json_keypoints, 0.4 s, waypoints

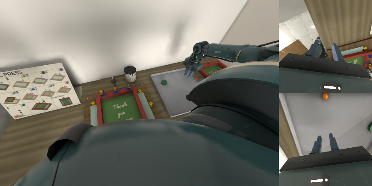R 360 -619 888, -1 -6 -100, -100 2 1, 25. L 318 351 1036, -1 0 -100, 71 -71 -1, 45. Base. Head -31 53. Camera 93 -38 1365, 52 -31 -80, -51 -86 0
{"right": {"points": [361.4, -611.3, 1008.3, 382.4, -619.0, 888.2, 337.5, -618.1, 888.7]}, "left": {"points": [319.3, 350.2, 1156.5, 341.1, 327.6, 1036.2, 295.0, 373.8, 1036.8]}, "base": [0.0, 0.0, 0.000], "head": [-0.540, 0.925]}

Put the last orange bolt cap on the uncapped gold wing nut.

{"right": {"points": [331.5, -718.6, 976.2, 351.4, -732.8, 856.6, 307.9, -721.6, 856.5]}, "left": {"points": [319.5, 350.1, 1156.4, 341.3, 327.5, 1036.1, 295.1, 373.7, 1036.8]}, "base": [0.0, -0.1, 0.000]}
